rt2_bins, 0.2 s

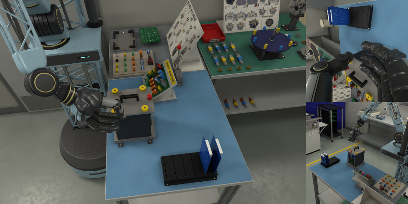R 591 297 290, 1 68 -74, -3 -74 -68, 16, tips 0 -21 176, 30 18 178, 0 19 178, -30 18 178. Base. Camera 1102 378 928, -66 7 -75, 14 99 -4

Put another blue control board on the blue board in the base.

0 143 155 132 107 128 128 228 128 128 128 128 128 128 128 128 128 128 128 128 128 128 128
